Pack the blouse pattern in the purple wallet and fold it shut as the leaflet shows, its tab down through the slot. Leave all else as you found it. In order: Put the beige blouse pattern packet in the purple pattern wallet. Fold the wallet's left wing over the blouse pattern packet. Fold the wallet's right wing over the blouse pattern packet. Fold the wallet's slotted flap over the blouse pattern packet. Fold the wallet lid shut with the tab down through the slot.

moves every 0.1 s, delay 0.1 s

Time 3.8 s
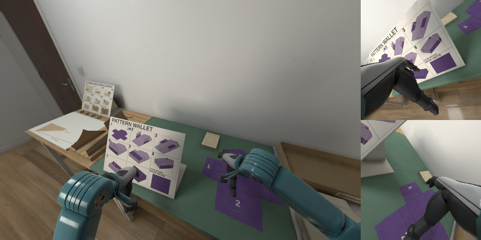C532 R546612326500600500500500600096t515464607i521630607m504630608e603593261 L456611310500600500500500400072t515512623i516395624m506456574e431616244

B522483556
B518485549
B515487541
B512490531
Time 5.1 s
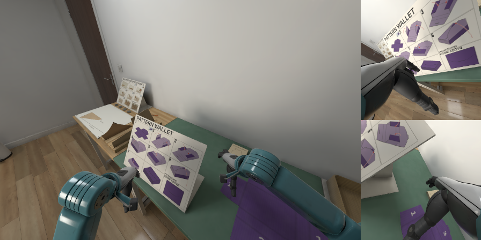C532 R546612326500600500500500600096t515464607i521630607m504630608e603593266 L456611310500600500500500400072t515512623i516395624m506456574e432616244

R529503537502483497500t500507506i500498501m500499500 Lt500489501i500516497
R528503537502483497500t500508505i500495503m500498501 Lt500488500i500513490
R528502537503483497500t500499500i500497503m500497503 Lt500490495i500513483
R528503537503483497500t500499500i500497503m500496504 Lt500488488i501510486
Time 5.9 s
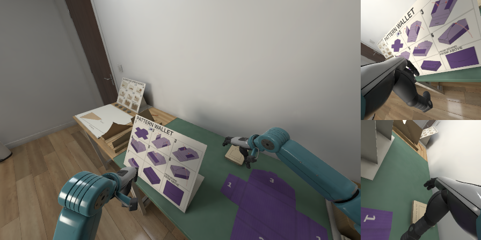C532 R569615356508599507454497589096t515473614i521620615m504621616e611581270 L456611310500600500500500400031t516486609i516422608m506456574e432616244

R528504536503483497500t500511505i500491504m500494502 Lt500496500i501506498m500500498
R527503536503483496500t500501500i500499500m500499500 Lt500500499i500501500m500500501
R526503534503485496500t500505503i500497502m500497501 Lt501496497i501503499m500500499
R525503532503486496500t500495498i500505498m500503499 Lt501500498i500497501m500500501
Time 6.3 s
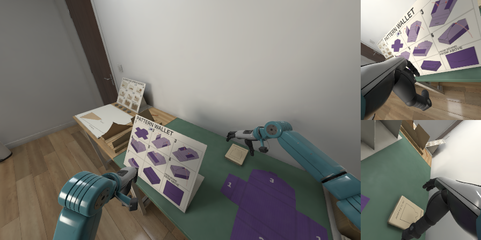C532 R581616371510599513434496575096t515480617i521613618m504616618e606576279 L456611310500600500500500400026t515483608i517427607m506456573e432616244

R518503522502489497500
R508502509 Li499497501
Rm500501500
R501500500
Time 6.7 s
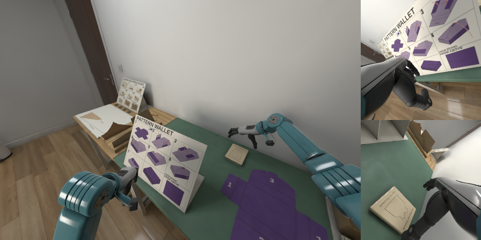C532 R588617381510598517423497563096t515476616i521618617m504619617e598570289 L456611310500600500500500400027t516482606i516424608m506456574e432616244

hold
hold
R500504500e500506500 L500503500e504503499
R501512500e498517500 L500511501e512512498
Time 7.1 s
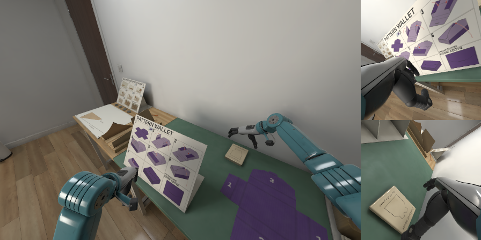C532 R588617381511598518423497564096t515475616i521618617m504619618e598570289 L456611310500600500500500400028t516482606i516423608m506456574e432616244

R500520500e497529501 L501521502499500500500e512520499
R500525501e497533501 L501529502498500500500e505523499
R500526500e498533501 L500532502497500500500e500523497
R500523500e499530501 L499530501e499522498
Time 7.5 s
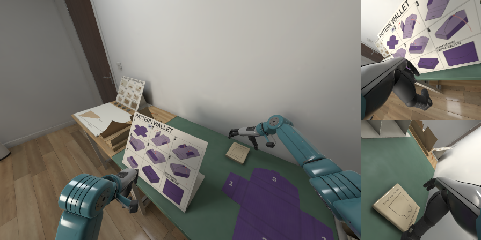C532 R588618379511598517423497564096t515475616i521618617m504619618e597574287 L457613308500600499500499400028t516482606i516423608m506456574e436617241

R500517500e501529500 L499523501499500500500e500522503
R500507500e501521500 L500512501e501515507
Le501506505
hold
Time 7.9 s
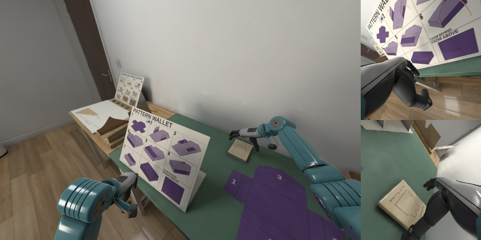C532 R588617376511598518423497564096t515475616i521618617m504619618e597577284 L456614306500600496500496400028t516482606i516423608m506456574e435617238

hold
hold
R500510501t500501501i500499501m500499501
R500519502t500503502i500499500m500499500
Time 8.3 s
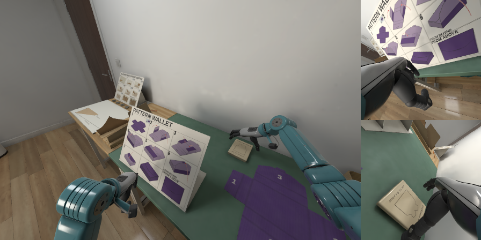C532 R588617376511598518423497564096t515475616i521618617m504619618e597577285 L457614306500600496500496400028t516482606i516423608m506456574e436617239

R500520501t500506503i500496502m500497501
R500516501t500501501i500498502m500498502
R500514500t500502501i500500501m500499500
R500513500t500509503i500495502m500497501
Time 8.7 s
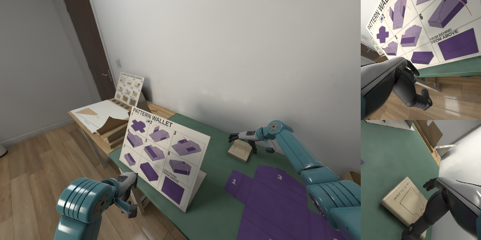C532 R588624376511598517423497564096t515479618i521615618m504617619e595578285 L456614306500600496500496400028t516482606i516423608m506456574e436617239

R500508500t500501500i500498500m500499500
Rt500498499i500501500m500500501
Ri500503499
hold
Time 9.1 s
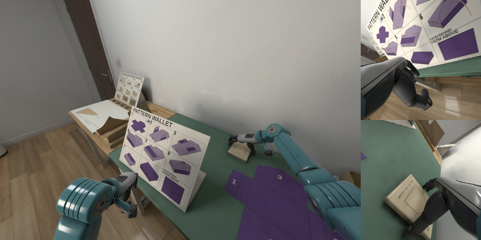C532 R588627376511598517423497564096t515481619i521614619m504616619e594579285 L456614306500600496500496400028t516482606i516423608m506456574e436617239

Rt500501501i500496502m500498502
Rt500507505i500491506m500492505
Rt500511506i500488506m500487505
Rt500511505i500488505m500487504
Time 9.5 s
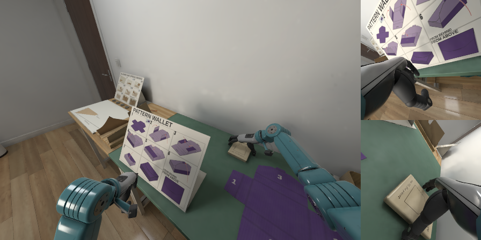C532 R588627376511598518423497564096t515480619i521612621m504614622e594579285 L456614306500600496500496400028t516482606i516423608m506456574e436617239

Rt500513503i500489503m500488502
Rt501503501i500503499m500489501
Rt501506502i500493502m500498500
Rt501519505i500486503m500496500
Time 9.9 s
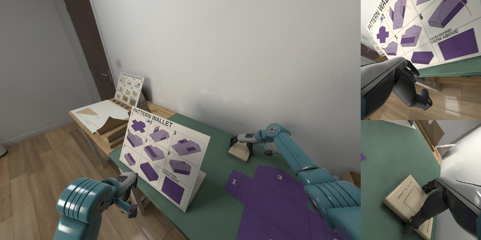C532 R588627377511598518423497564096t514487622i521603625m504602625e594579285 L457614306500600496500496400028t516482606i516423608m506456574e436617239

Rt501530505i499478503m500492500
Rt501533504i499478503m500489500
R500499500t501532504i499477503m500488501
R500488500
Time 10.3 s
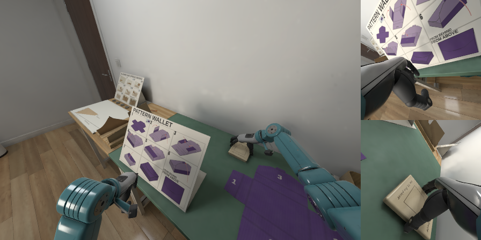C532 R588627377511598517423497564096t515491624i521601625m504601625e594579285 L457614306500600496500496400028t516482606i516423608m506456574e436617239

R500476498501501500500
R501475489501507500500
R501482478500514500500
R501490471500518500500
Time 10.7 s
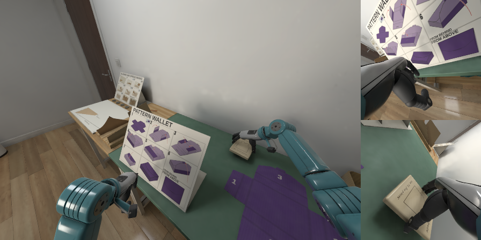C532 R588620375512598518426497567095t515490624i521601625m504600626e598580282 L457614306500600496500496400028t516482606i516423608m506456574e436617239

R501494469500519501500
R500497470500519501500
R501498470500519500500
R501499470500519500500t499532504i500479502
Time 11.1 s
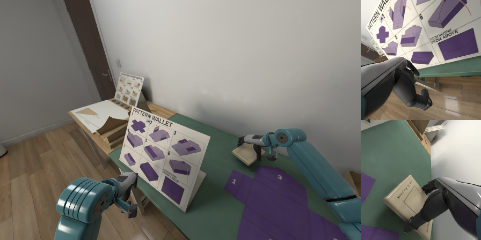C532 R589617360517598513450497586095t515490624i521600625m504600626e606588268 L456614306500600496500496400028t516482606i516423608m506456574e436617239

R501500470499519501500
R501500470499519501500
R501500470500519500500
R502500470500519500500
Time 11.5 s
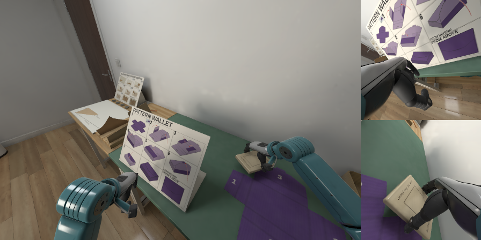C532 R590617347519598508476497597095t514490624i522600625m504600626e609592257 L456614306500600496500496400028t516482606i516423608m506456574e436617239

R502501470499519500500
R501501471499519500500
R501501471499519500500t502532504m500489500
R501500470499519500500
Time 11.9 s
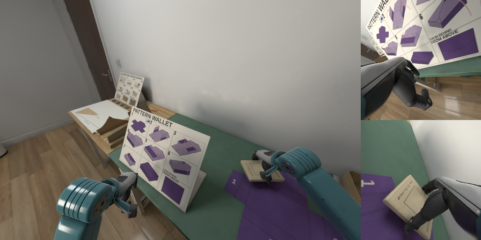C532 R590617334521598503504496600095t514490624i522600625m504600626e610596249 L456614306500600496500496400028t516482606i516423608m506456574e436617239

R501501470499519500500
R501501470499519500500
R502501470499519500500
R502501470499519500500
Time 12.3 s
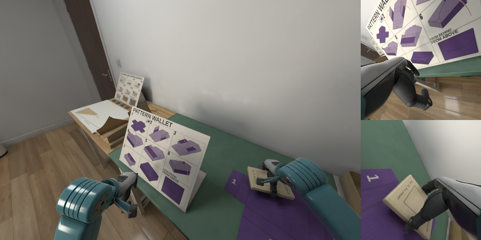C532 R591617321520598497532497595095t515490624i522600625m504600626e608600242 L456614306500600496500496400028t516482606i516423608m506456574e436617239

R502501470499519500500
R501501470499519499500e488510490
R501501473499518499500e470520489
R500501483499511500500e470519493
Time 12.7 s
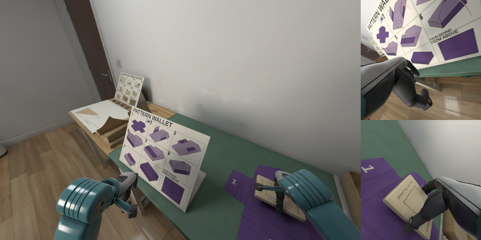C532 R592617308519598491557496582095t515490624i522600625m504600626e604604237 L456614306500600497500497400028t516482606i516423608m506456574e435617239

R499501493499504500500e485510498
hold
hold
R500500501
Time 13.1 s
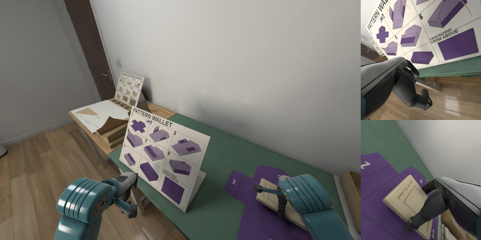C532 R592617305518598490563497578095t515490624i522600625m504600626e596609235 L456614306500600496500496400028t516482606i516423608m506456574e435617238

R499500501 B500500499
R498500503 B499500498
R498500504 B499500497
R497499505500499500500 B498500495
R495499506500498500500 B498500494
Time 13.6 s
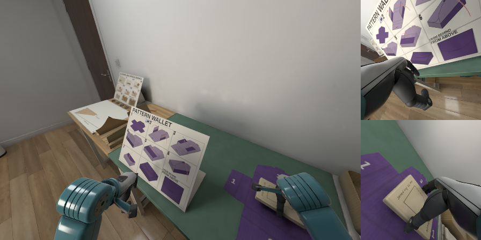C532 R592618306518598489562497578095t515490624i522600625m504600626e596609236 L456614306500600496500496400028t516482606i516423608m506456574e436617239

R494500507500498500500 B497500493
R494500509500498500500 B497500491
R493500510500498500500 B497500490
R492500511500498500500 B496500489
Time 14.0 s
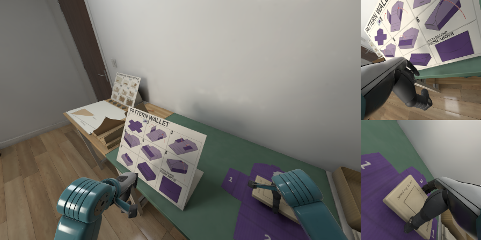C532 R589618309519598490560497580095t515490624i522600625m504600626e595609240 L457614306500600496500496400028t516482606i516423608m506456574e436617239

R491500513500497500500 B495500487
R489499513500497501500 B495500486
R488499514500497501500 B495500485
R487500516500497500500 B495500484
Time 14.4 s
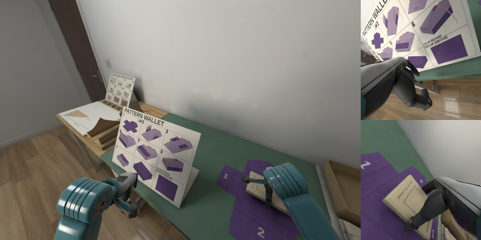C532 R585618314519598490557497582095t515490624i522600625m504600626e592609245 L456614306500600496500496400028t516482606i516423608m506456574e436617239

R487500516501496500500 B494500483
R486499517501496500500 B494499482
R485499517500496500500 B494499481
R484500518500496500500 B493500481
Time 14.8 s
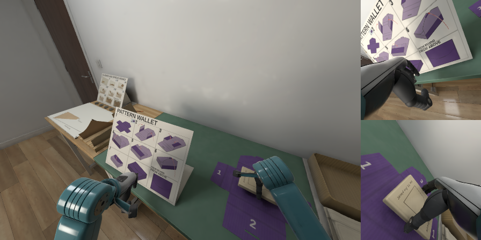C532 R580618321519598492553497585095t515490624i522600625m504600626e589609251 L457614306500600496500496400028t516482606i516423608m506456574e436617239

R483500519500495500500 B493500480
R482499519501495500500 B493500479
R481500519501496501500 B492500478
R480500519500496500500 B492500477
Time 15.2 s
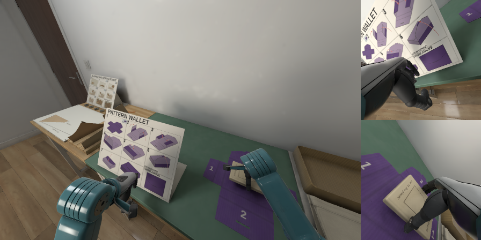C532 R574617328520598492548497588095t515490624i522600625m504600626e585608257 L457614306500600496500496400028t516482606i516423608m506456574e436617239

R479499519500495500500 B492500477
R478499520500495500500 B492500477
R478500520500495500500 B492500476
R477499519501494500500 B492499476
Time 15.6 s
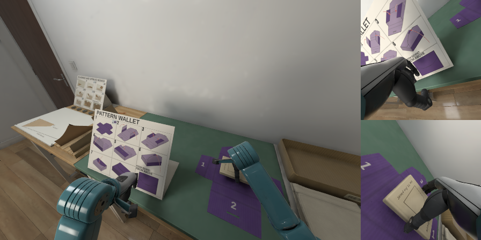C532 R564618338520598494541497591095t515490624i522600625m504600626e578606265 L456614306500600496500496400028t516482606i516423608m506456574e436617239

R477499519501494501500e489493515 B491499476
R477500518500495501500 B491500476
R476500518500495500500 B492500475
R474499518501495500500 B492500475
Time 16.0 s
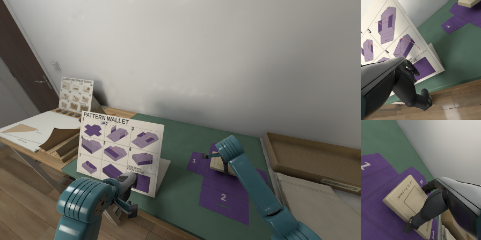C532 R555618345520598495535497594095t515490624i522600625m504600626e573603270 L456614306500600496500496400028t516482606i516423608m506456574e436617239

R475499517501495500500 B491500476
R476499516500495500500 B491500476
R475499515500495500500 B492500476
R475500516500495501500 B492500476
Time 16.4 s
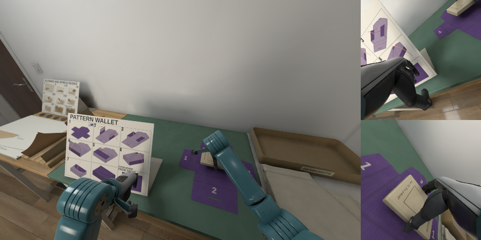C532 R544618352521598497528497596095t515490624i522600625m504600626e566600276 L456614306500600496500496400028t516482606i516423608m506456574e436617239

R476500515500495501500 B492500477
R476499513501495500500 B492500478
R475499512501495500500t502531504i498480502 B493499478
R476500512500495500500 B493499478
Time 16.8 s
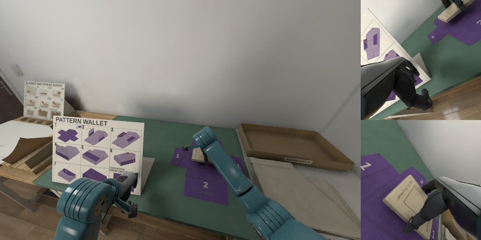C532 R533617360521598499520497598095t515490624i522600625m504600626e559596281 L456614306500600496500496400028t516482606i516423608m506456574e435617239

R478500512500496500500 B493500479
R478500510500496500500 B493500480
R477499510501496501500 B493500481
R480500510501496501500 B493500482
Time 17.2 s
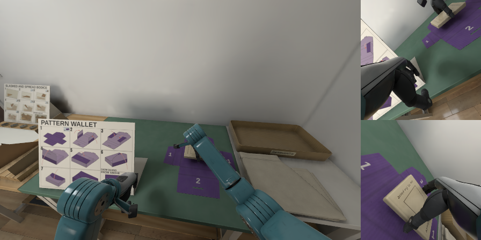C532 R523618364521598500514497599095t516490624i520600625m504600626e552592285 L457614306500600496500496400028t516482606i516423608m506456574e436617239

R481499508500496500500 B494500483
R481499507500496500500 B495500484
R482499507500497500500t499531504i500480503 B495500485
R484500506500497500500 B495500486
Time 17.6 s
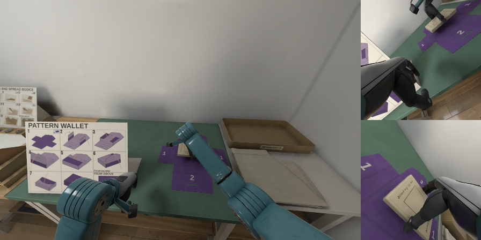C532 R514618368521598501508497600095t516490624i520600625m504600626e546588287 L457614306500600496500496400028t516482606i516423608m506456574e436617239

R485499505501497500500 B495500487
R486500505501497500500 B496500488
R488500505500498500500 B497499489
R489500504500498501500 B497499491
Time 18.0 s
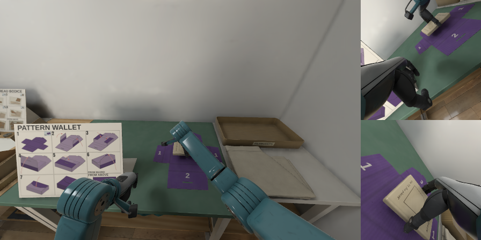C532 R508618371521598502504497600095t515490624i521601625m504600625e541584289 L456614306500600496500496400028t516482606i516423608m506456574e436617239

R492499503 B497500492
R492499502500499500500 B497500493
R493499502 B498500495
R496500502500499500500 B499500497
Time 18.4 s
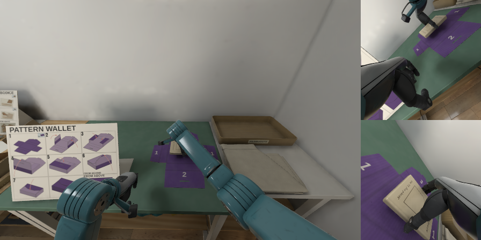C532 R504618372520598503502497600095t515490624i521601625m504600625e538581289 L456614306500600496500496400028t516482606i516423608m506456574e436617239

B499500498
R498500500
hold
hold
